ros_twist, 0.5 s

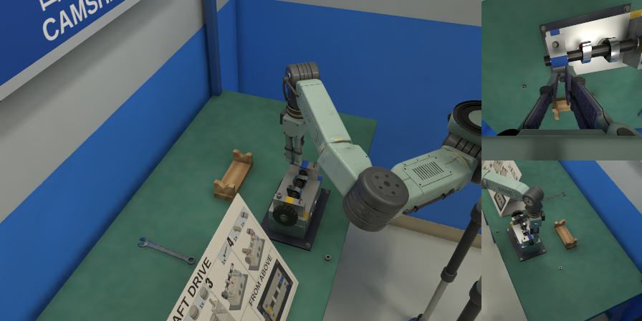R 634 21 147, 0 0 -100, 20 98 0, 12. Base. Camera 418 909 945, 29 -68 -67, -93 -37 -3

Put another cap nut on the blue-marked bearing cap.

twist: {linear: {x: 0.000, y: -0.002, z: 0.000}, angular: {x: -0.01, y: 0.00, z: -0.01}}
gripper: {position: 0.027}
cmd_vel: {linear: {x: 0.000, y: 0.000}, angular: {z: 0.000}}
